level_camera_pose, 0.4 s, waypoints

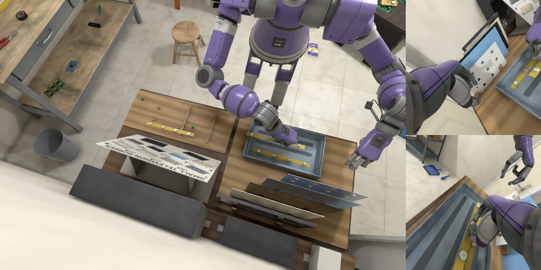R 277 939 341, 1 99 -12, 95 -4 -30, 2, tips 18 36 106, 18 60 108, 6 45 63, -10 43 56. L 486 837 234, -6 98 -20, 61 19 77, 30, tips 15 -25 124, 23 -70 126, 7 -70 125, -10 -40 67. Camera 1853, -6 92 38, 100 7 0
R569735335501599488595496470002t500500500i500500500m500500500r500500500 L621709309494598480561519577030t500500500i500500500m500500500r500500500

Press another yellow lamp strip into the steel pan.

R580738332504600499595496469000t501507496i502494496 L621709309494598481561519577030i500500499
